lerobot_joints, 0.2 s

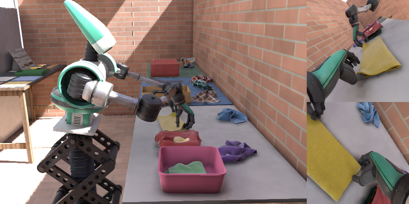R joints 77 5 -79 79 51 -81 52, 499 118 35, -25 -9 -96, 90 33 -27, 32, tips 15 23 124, 20 71 125, 4 70 125, -12 69 121, -28 70 110. L joints 57 75 -71 73 160 -68 -106, 483 356 36, 16 -48 -86, -28 82 -50, 34, tips 15 -22 124, 20 -72 124, 4 -72 125, -12 -69 122, -28 -70 109. Torso joints 223. Base. Camera 349 -1437 600, 0 96 -27, 100 0 -2
{"right_j1.pos": 77.3, "right_j2.pos": 4.6, "right_j3.pos": -79.2, "right_j4.pos": 78.7, "right_j5.pos": 50.8, "right_j6.pos": -80.6, "right_j7.pos": 52.2, "right_grip.pos": 33, "right_thumb_x.pos": 14.6, "right_thumb_y.pos": 23.4, "right_thumb_z.pos": 124.1, "right_index_x.pos": 20.3, "right_index_y.pos": 71.0, "right_index_z.pos": 124.7, "right_middle_x.pos": 3.5, "right_middle_y.pos": 69.9, "right_middle_z.pos": 125.4, "right_ring_x.pos": -12.4, "right_ring_y.pos": 69.4, "right_ring_z.pos": 121.3, "right_little_x.pos": -27.8, "right_little_y.pos": 70.2, "right_little_z.pos": 109.6, "left_j1.pos": 57.5, "left_j2.pos": 74.9, "left_j3.pos": -70.6, "left_j4.pos": 73.3, "left_j5.pos": 159.6, "left_j6.pos": -67.5, "left_j7.pos": -105.8, "left_grip.pos": 36, "left_thumb_x.pos": 14.7, "left_thumb_y.pos": -22.5, "left_thumb_z.pos": 124.1, "left_index_x.pos": 20.2, "left_index_y.pos": -72.0, "left_index_z.pos": 124.4, "left_middle_x.pos": 3.6, "left_middle_y.pos": -71.8, "left_middle_z.pos": 124.8, "left_ring_x.pos": -12.4, "left_ring_y.pos": -69.1, "left_ring_z.pos": 121.5, "left_little_x.pos": -27.7, "left_little_y.pos": -70.0, "left_little_z.pos": 109.3, "t1.pos": 223.5, "forward.pos": 0.0, "left.pos": 0.0, "turn_left.pos": 0.0}

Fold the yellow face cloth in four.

{"right_j1.pos": 77.4, "right_j2.pos": 4.6, "right_j3.pos": -79.1, "right_j4.pos": 78.6, "right_j5.pos": 50.9, "right_j6.pos": -80.6, "right_j7.pos": 51.9, "right_grip.pos": 35, "right_thumb_x.pos": 15.1, "right_thumb_y.pos": 20.4, "right_thumb_z.pos": 124.1, "right_index_x.pos": 21.1, "right_index_y.pos": 72.9, "right_index_z.pos": 125.1, "right_middle_x.pos": 3.6, "right_middle_y.pos": 72.8, "right_middle_z.pos": 125.3, "right_ring_x.pos": -12.4, "right_ring_y.pos": 73.8, "right_ring_z.pos": 121.3, "right_little_x.pos": -27.3, "right_little_y.pos": 75.5, "right_little_z.pos": 109.1, "left_j1.pos": 57.7, "left_j2.pos": 75.0, "left_j3.pos": -70.6, "left_j4.pos": 73.1, "left_j5.pos": 159.3, "left_j6.pos": -67.6, "left_j7.pos": -105.4, "left_grip.pos": 37, "left_thumb_x.pos": 14.7, "left_thumb_y.pos": -20.1, "left_thumb_z.pos": 124.1, "left_index_x.pos": 21.3, "left_index_y.pos": -72.8, "left_index_z.pos": 125.1, "left_middle_x.pos": 3.7, "left_middle_y.pos": -72.9, "left_middle_z.pos": 124.9, "left_ring_x.pos": -12.4, "left_ring_y.pos": -73.6, "left_ring_z.pos": 121.6, "left_little_x.pos": -27.7, "left_little_y.pos": -75.4, "left_little_z.pos": 109.3, "t1.pos": 223.5, "forward.pos": 0.0, "left.pos": 0.0, "turn_left.pos": 0.0}
